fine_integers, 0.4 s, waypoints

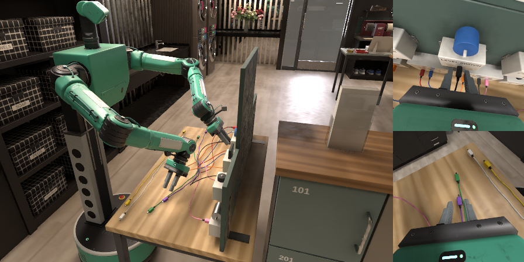R 544 -271 883, -23 -60 -76, -93 36 1, 28. L 761 -4 1019, 65 0 -76, 0 -100 0, 28. Base. Camera 955 -1148 1649, -27 85 -45, 96 29 -1
54409,-27127,88341,14264,-20664,5161,2777,76055,-439,101878,-29404,18,-10941,2778,0,0,0

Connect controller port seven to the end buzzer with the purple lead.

54497,-27137,88264,14266,-20658,5150,2777,75023,-418,102422,-29396,4,-10921,2778,20,-3,-1
